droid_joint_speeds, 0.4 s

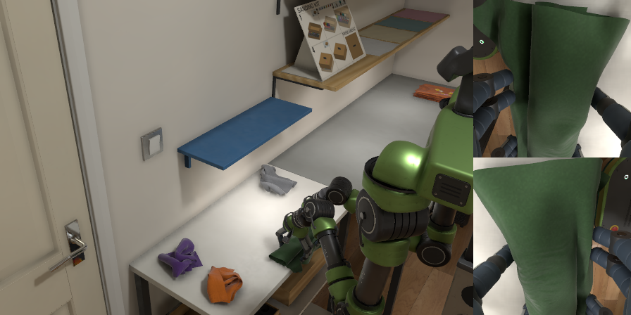R joints -16 -8 125 -5 -72 -166, 460 -114 13, 7 9 -99, -100 -6 -7, 73, tips 0 -44 146, 12 47 147, -12 46 147. L joints -37 0 117 -24 -79 -141, 454 -11 15, 8 -8 -99, 100 6 8, 71, tips 0 43 146, 12 -46 146, -12 -45 147. Torso joints 545. Camera -189 1071 1093, 55 -67 -50, -76 -64 1

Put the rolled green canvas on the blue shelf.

[-0.02, -0.10, 0.05, -0.03, 0.13, 0.03, 0.54, 0.000, 0.008, 0.000, 0.000, -0.012, 0.000, 0.000, -0.011, 0.000, -0.06, -0.08, 0.05, -0.10, 0.07, 0.08, 0.49, 0.000, 0.011, 0.000, 0.000, -0.006, 0.000, 0.000, -0.005, 0.000, 0.000]
